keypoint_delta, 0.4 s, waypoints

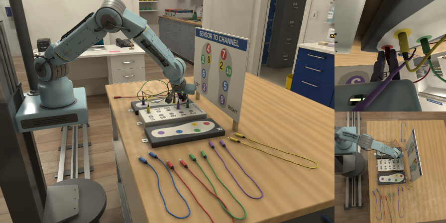R 68 433 1141, 20 85 49, -93 0 38, 12. Base. Camera 480, 0 41 91, 100 0 0

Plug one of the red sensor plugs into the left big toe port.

R499495500510500496490500504 B500500500
